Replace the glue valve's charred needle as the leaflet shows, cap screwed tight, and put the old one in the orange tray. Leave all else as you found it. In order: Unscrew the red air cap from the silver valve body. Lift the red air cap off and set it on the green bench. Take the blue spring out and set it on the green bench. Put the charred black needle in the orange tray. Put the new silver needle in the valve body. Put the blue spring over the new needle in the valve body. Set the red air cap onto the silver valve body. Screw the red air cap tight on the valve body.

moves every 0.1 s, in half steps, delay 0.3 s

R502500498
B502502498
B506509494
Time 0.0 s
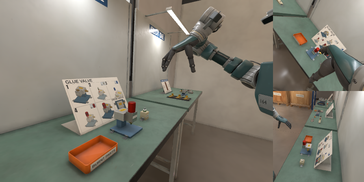C510 R546501385500600501402500520096t515488623i521606624m504606625r487607622l472604602e600462458

B513518487
B520528480
B527536474
B532543469
B537548465
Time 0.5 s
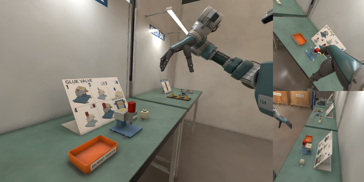C510 R543500385500600500402500522096t515488623i521606624m504606625r487607622l472604602e598462456

B540553461
B543556458
B544557457
R503498497 B544557458
B543556459
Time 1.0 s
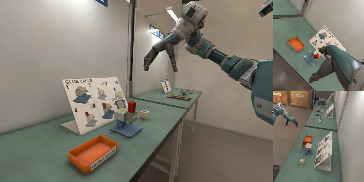C510 R523501379501600500406500533096t515488623i521606624m504606625r487607622l472604602e588462445

B541553461
B537548464
B532542469
B526535474
B520527479
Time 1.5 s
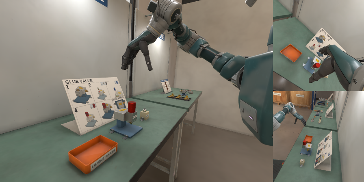C510 R498501377501600500412500547096t515488623i521606624m504606625r487607622l472604602e573462433

B513519486
B507510493
hold
hold
hold
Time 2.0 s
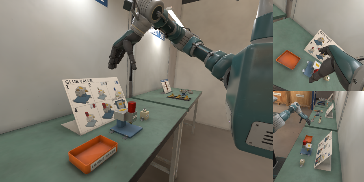C510 R486501377501600500415501553096t515488623i521606624m504606625r487607622l472604602e563462426

hold
hold
hold
hold
hold
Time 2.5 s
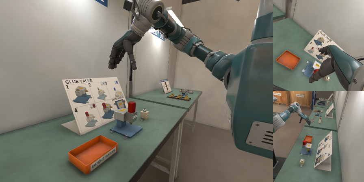C510 R486501377501600500415500553096t515488623i521606624m504606625r487607622l472604602e562462426

hold
Rr500497501
Ri501500500m501500500r500476499l501488505
Ri502500500m502500500r501442481l505457504
Rr502439455l507437481
Ri502500500r502460450l505449457
Rl503476457
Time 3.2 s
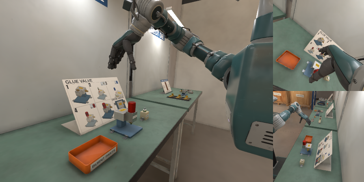C510 R486501377501600500415500553096t515488623i521606624m504606625r487600623l472602603e562462426

Rr501499488
Rl501501491
Rr501500498
R501500494r500500498l500501497
R501502490496502501500r500501496
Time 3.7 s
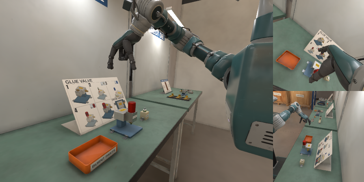C510 R486501377501600500415500553096t515488623i524605624m506606625r489539571l478538564e562462426

R500504486491504501500l500500499
R500506481487506502500r500500498e502498499
R501506476484508501500r500500499e503494498
R501506468479510502500e502492496
R501508461475512502500e501494497
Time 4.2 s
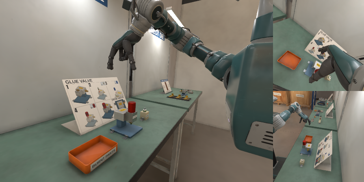C510 R486501376500600497416502554096t515488623i524605624m506606625r490540567l479539560e562462426

R501508458472516502500e502494496
R502508456468520499500e501494494
R501508451463522498500e501492494
R502508446457526497500e502490496
R504506445456530495500e504490495
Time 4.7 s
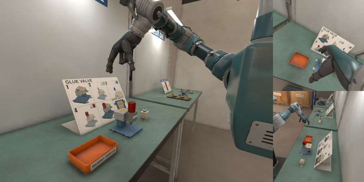C510 R486503368498598479422512561096t515488623i524605624m506606625r490540566l479539560e562460425

R505504442452534493500e503490493
R504502440448538491500e503490493
R504500440445542486500e503490493
R502496441443546483500e504488492
R500492442441550479500e504488492
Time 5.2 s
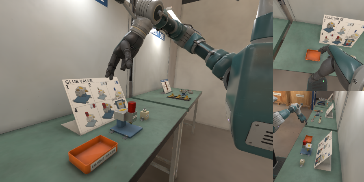C510 R486504354491584447439538569096t515488623i524605624m506606625r490540566l479539560e563457423

R500490445439556476500e504486492
R499488448438560472500e506486491
R495488453437564467500e505486489
R491486458434566462500e505488489
R488484464432570459500e506486491
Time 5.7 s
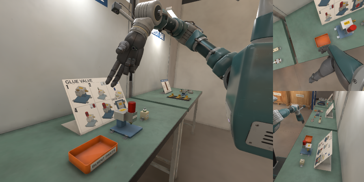C510 R486502339472552419476578558096t515488623i524605624m506606625r490540566l479539560e564454420

R487484473431572454500e506486491
R485484477429574451500e506486491
R482486483428576449500
R476490489428578445500
R473496496425578442500
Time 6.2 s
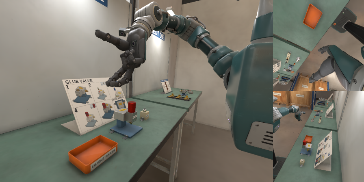C510 R482498330436522427528596504096t515488623i524605624m506606625r490540566l479539560e565449417

R467502500420582440500
R461506507413586440500
R451504513407588446500
R443496523406586456500
R443482533412582472500
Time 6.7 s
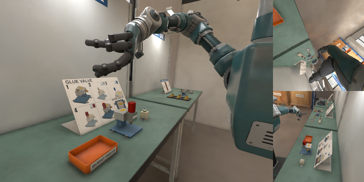C510 R474496329409527470540552425096t515488623i524605624m506606625r490540566l479539560e566445413

R449468546420576484500
R459464558427574491500
R465468571428576490500e494518516
R473478583426580486500
R479490591419584482500
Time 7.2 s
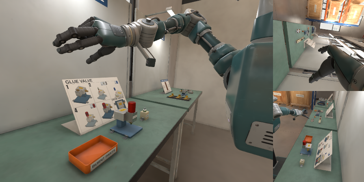C510 R461494338414550506478474406096t515488623i524605624m506606625r490540566l479539560e563445411

R487502590410584480500
R496510584406584481500e489520512
R505516576407584480500e488516508
R514520565411582482500e489512505
R524526554420580484500e488514508
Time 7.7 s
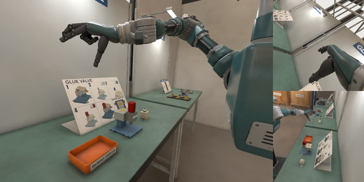C510 R455491360433572519426438476096t515488623i524605624m506606625r490540566l479539560e561450415

R532530548427578484500e490514507
R538536547436576480500e492512506
R545542547447574478500e493510504
R553548547459572474500e492508503
R559556552470570472500e495506503
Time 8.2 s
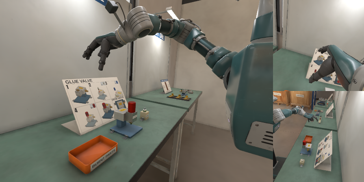C510 R460498376453588497435468569096t515488623i524605624m506606625r490540566l479539560e559453417

R564560561480566470500e498504501
R570560566490562466500e500502500
R572554565495558467500e500500500
R567544558499550469500e499498498
R561534548501542473500e499498498
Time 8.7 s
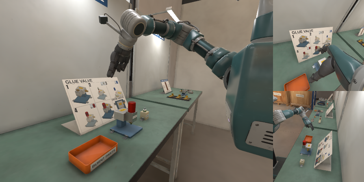C510 R474511390468594490489506599096t515488623i524605624m506606625r490540566l479539560e558455418

R554526538502536474500e499498498
R547518531503530479500e499500498
R537514523503524483500e499500498
R530508516502518489500
R521506510502514492500
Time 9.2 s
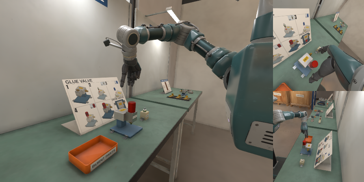C510 R491522405490599498533505594096t515488623i524605624m506606625r490540566l479539560e559454418

R512504504
hold
hold
R501498497
hold
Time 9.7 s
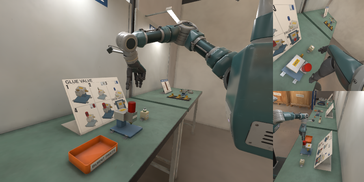C510 R498525410500600500547500588096t515488623i524605624m506606625r490540566l479539560e559454418

hold
R501498494
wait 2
R501498497
hold
Ri500498501
R502504496500502500500t500506501i500491501m500494500
R501514494t500511501i500487501m500488500
R501522494500504500500t500508501i500489500m500488500
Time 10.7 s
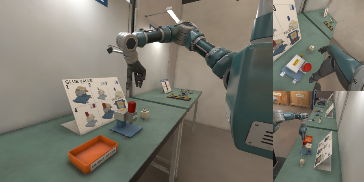C510 R498524409500600500547500588096t515488623i524605624m506606625r490540566l479539560e559454418

R501522494t500506500i500497500m500495500
R501522494500504500500t500503500
R500522493500504500500t500509501i500497500m500497500r500500499l500500499
R500524493t500503500i500498500m500497500r499500500l501500500
R501522494500504500500t500507501m500496500r500500499l500500499e488506496
